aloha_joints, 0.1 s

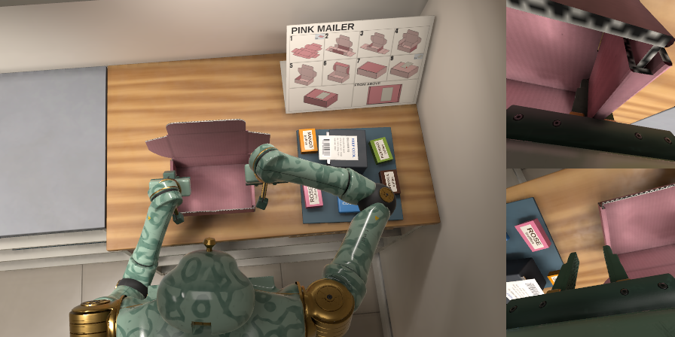R joints 72 37 -65 120 123 -136 126, 419 -147 997, 9 0 -100, 1 100 0, 40. L joints 19 1 -25 115 38 -124 66, 476 118 883, 48 0 -88, 1 100 1, 9. Torso joints 342. Base. Camera 31 -75 2306, 31 -3 -95, -8 -100 1
[0.334, 0.018, -0.439, 2.006, 0.655, -2.172, 1.156, 0.08, 1.261, 0.649, -1.130, 2.091, 2.151, -2.366, 2.201, 0.36, 0.342, 0.000, 0.000, 0.000]

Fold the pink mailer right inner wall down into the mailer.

[0.332, 0.019, -0.436, 2.010, 0.658, -2.170, 1.155, 0.00, 1.263, 0.648, -1.132, 2.092, 2.152, -2.367, 2.204, 0.36, 0.342, 0.000, 0.000, 0.000]
